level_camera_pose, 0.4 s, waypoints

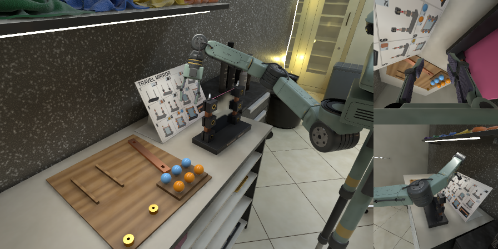R 14 440 994, -16 94 -31, 99 14 -10, 54. Base. Camera 625, 1 50 87, 100 -1 0
R504610499484594469599514490054 B500500500

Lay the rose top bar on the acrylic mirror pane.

R500613499484594471599515495054
